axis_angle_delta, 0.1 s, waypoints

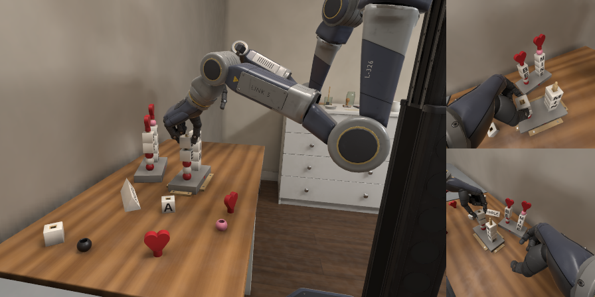R 471 -198 202, -17 37 -91, 91 42 0, 27, tips 15 18 124, 15 76 125, 6 43 74, -10 41 66, -22 39 60. L 492 47 141, -1 -40 -92, -100 -1 1, 15, tips 15 -25 124, 15 -65 125, 7 -45 62, -10 -42 56, -22 -42 51. Base. Camera 262 718 321, 18 -94 -28, -98 -19 2

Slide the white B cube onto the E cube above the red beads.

right position: 0.0 0.1 0.0; rotation: -0.21 0.22 0.95 0.3; gripper: 2.7; thumb: 0.1 0.0 0.0; index: 0.0 0.0 0.0; middle: 0.0 0.1 0.0; ring: 0.0 0.0 -0.1; little: 0.0 0.1 -0.1
left position: 0.0 0.0 -0.4; rotation: -0.21 0.33 0.92 0.1; gripper: 0.1; thumb: 0.0 -0.3 -0.1; index: 0.0 0.4 -0.1; middle: 0.0 0.0 0.1; ring: 0.0 -0.1 0.0; little: 0.0 0.0 0.0
base: 0.0 0.0 0.0
